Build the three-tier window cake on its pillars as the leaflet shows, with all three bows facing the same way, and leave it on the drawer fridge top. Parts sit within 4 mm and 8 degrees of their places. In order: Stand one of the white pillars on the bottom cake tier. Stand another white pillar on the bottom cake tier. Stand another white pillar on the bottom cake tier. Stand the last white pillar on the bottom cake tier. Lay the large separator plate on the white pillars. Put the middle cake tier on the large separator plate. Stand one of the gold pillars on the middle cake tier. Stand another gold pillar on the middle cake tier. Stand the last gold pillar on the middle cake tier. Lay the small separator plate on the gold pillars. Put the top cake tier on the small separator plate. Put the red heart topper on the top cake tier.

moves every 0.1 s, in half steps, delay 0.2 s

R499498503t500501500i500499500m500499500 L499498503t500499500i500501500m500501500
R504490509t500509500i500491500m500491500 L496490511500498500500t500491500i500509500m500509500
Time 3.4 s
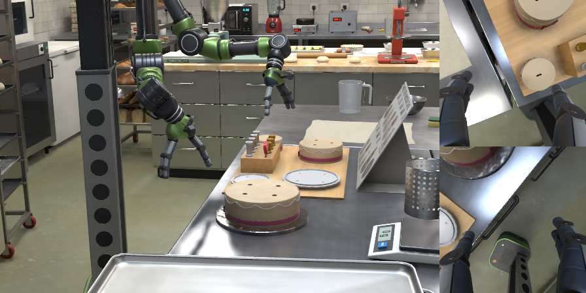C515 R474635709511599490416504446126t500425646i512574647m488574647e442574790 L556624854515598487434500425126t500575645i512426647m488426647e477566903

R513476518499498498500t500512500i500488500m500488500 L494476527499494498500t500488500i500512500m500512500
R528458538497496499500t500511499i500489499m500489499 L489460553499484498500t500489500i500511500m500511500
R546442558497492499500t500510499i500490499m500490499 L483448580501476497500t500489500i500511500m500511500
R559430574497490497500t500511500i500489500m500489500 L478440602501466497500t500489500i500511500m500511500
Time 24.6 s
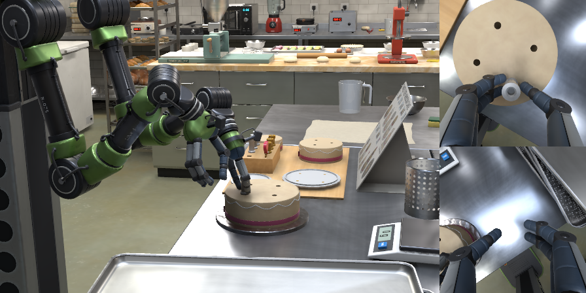C515 R494611608525594477432500427037t500473645i512527646m488527646e409616636 L514634662527596509522503403024t500521645i512480646m488480646e437613731

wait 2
L498478501m500499500
L498458505
L501436522
L503432547500498500500
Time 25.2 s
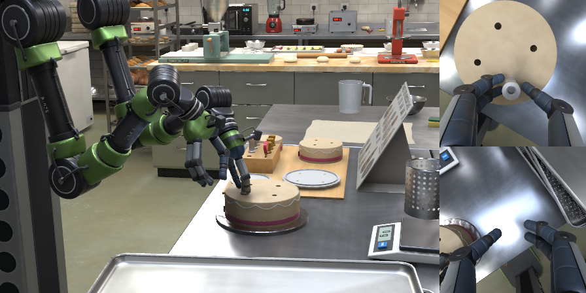C515 R494611608525594477432500427037t500473645i512527646m488527646e409616636 L513633662527596509522503403027t500523645i512478647m488478646e437613730

L506446583502496499500
L509468612502492499500
L510486631502490499500
L512492635502490499500
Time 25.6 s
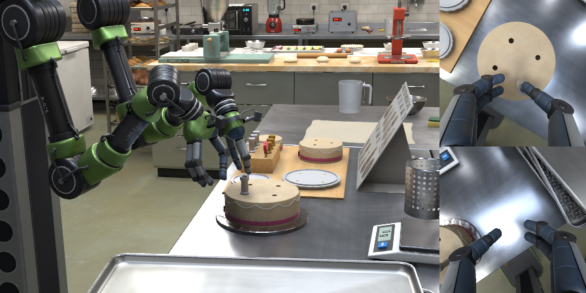C515 R494611608525594477432500427037t500473645i512527646m488527646e409616636 L514622671527596509523503403028t500523645i512478647m488478646e439612731

L510496636502490499500
L512496635503490497500
L512498635503488497500
L512498635503486497500
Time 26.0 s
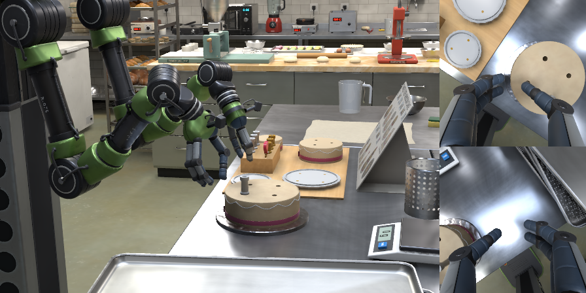C515 R494611608525594477432500427037t500473645i512527646m488527646e409616636 L517621694527596511529503404028t500523645i512478647m488478646e435615740

L509500634504486498500
L509500634504486498500
L511500633503486497500
L512502635503486497500
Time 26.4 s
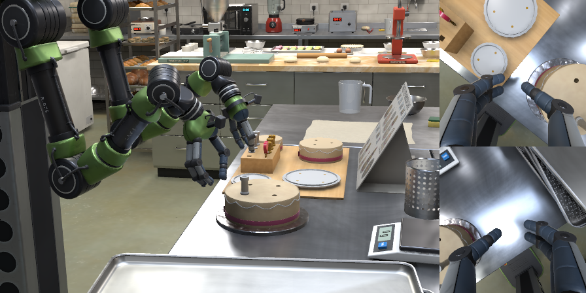C515 R494611608525594477432500427037t500473645i512527646m488527646e409616636 L519621718528595514536503407028t500523645i512478647m488478646e430617747

L512502635503488497500
L512504635504488498500
L511504633504488498500
L511506633504488498500
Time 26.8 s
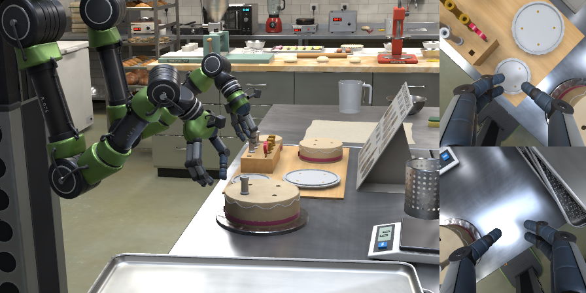C515 R494611608525594477432500427037t500473645i512527646m488527646e409616636 L521621741528594517543503410028t500523645i512478647m488478646e427617752

L509506634503488497500
L509506634503490497500
L509508628503492497500
L510512616502492499500
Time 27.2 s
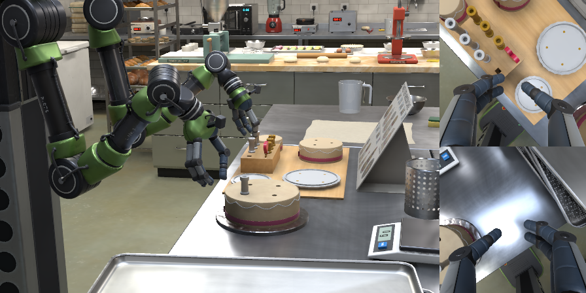C515 R494611608525594477432500427037t500473645i512527646m488527646e409616636 L524623765528594520550504413028t500523645i512478647m488478646e428617755

L507518589502494499500
L504522557
L501516528
hold
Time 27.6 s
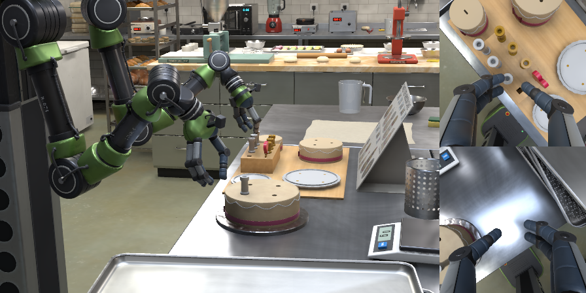C515 R494611608525594476432500427037t500473645i512527646m488527646e409616636 L526625784528594522553504415028t500523645i512478647m488478646e431617759

L498500501
hold
hold
hold
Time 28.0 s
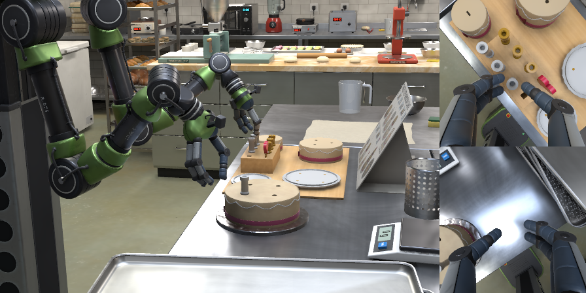C515 R494611608525594476432500427037t500473645i512527646m488527646e409616636 L526627786528593522553504416028t500523645i512478647m488478646e431617760

hold
L497498497
hold
hold
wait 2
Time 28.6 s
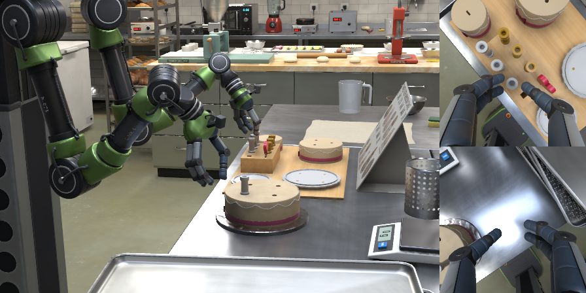C515 R494611608525594476432500427037t500473645i512527646m488527646e409616636 L526627785528593522553504416028t500523645i512478647m488478646e431617759

L498514501
L497530499
L497548499
L497556499
L497552499
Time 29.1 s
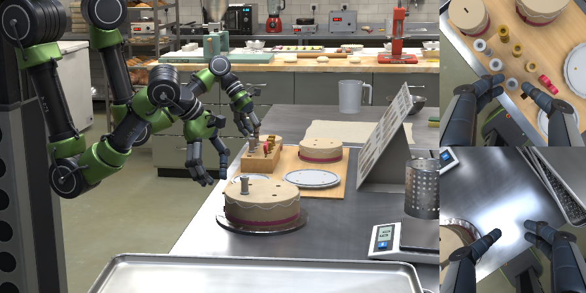C515 R494611608525594476432500427037t500473645i512527646m488527646e409616636 L526630785528593522553504416028t500523645i512478647m488478646e430617759

L497542499
L497524499
hold
L498502501
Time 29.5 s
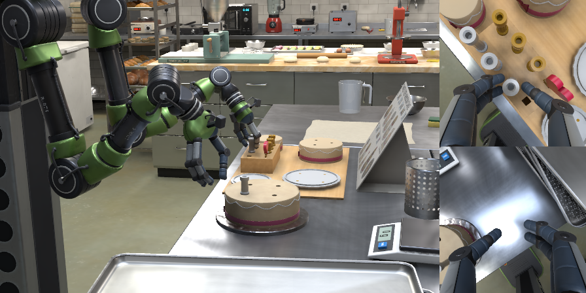C515 R494611608525594476432500427037t500473645i512527646m488527646e409616636 L526639785528593522553504416028t500523645i512478647m488478646e426617758

Lt500496500i500504500m500503500
Li500505500m500504500
Lt500496500i500505500m500504500
Lt500496500i500505500m500504500
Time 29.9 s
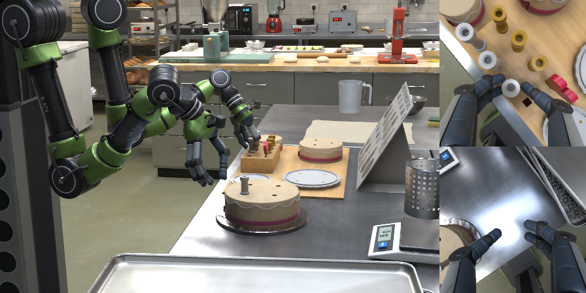C515 R494611608525594476432500427037t500473645i512527646m488527646e410616636 L526640785528593522553504416024t500521645i512480647m488479646e426618757

Lt500496500i500505500m500504500
Lt500496500i500505500m500504500
Lt500496500i500505500m500504500
Lt500501500i500501500m500504500
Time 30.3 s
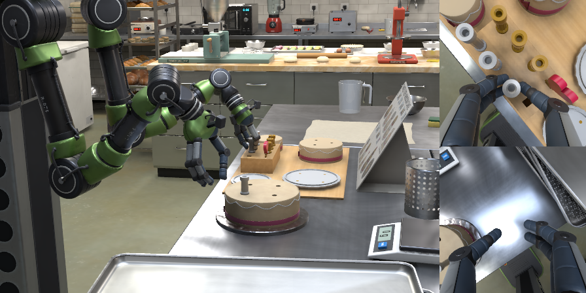C515 R494611608525594476432500427037t500473645i512527646m488527646e410616636 L526640785528593522553504416014t500516645i512486647m488484646e426618757

Lt500501500m500504500
Lm500504500
Lm500505500
Lt500496499i500503499m500501499
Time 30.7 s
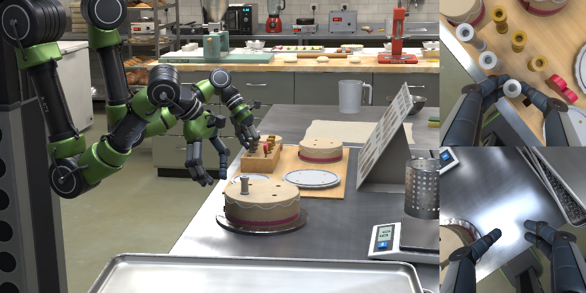C515 R494611608525594476432500427037t500473645i512527646m488527646e409616636 L526640785528593522553504416012t500517646i512487647m488488646e426618757

Lt500493497i500506498m500503498
Lt500492497m500504498
Li500506498
Lt500494498
hold
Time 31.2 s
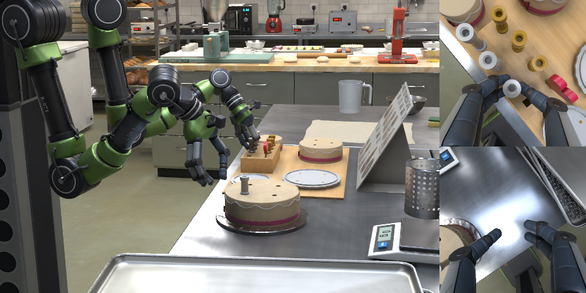C515 R494611608525594476432500427037t500473645i512527646m488527646e410616636 L526640785528593522553504416009t500515645i512488647m488489646e426618757

hold
L497478499
L497458499
L498430490
L500418476
L502426440500502500500
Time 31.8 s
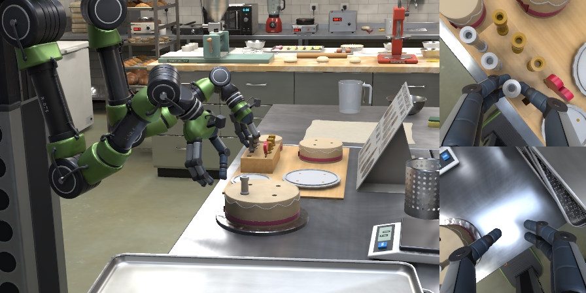C515 R494611608525594476432500427037t500473645i512527646m488527646e410616636 L526637785528593522554504416009t500514645i512488647m488489646e427617758

L503448404501504502500
L503470380499506503500
L504478371498506501500
L506482370498508501500
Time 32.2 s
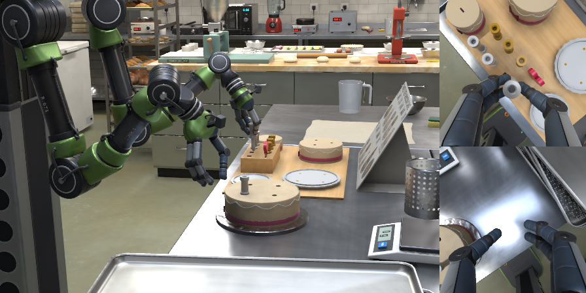C515 R494611608525594476432500427037t500473645i512527646m488527646e409616636 L526625777528593522553504415009t500514645i512488647m488489646e430617758

L506484370498508501500
L506486370498508501500
L506486370498508501500
L506488370498510501500
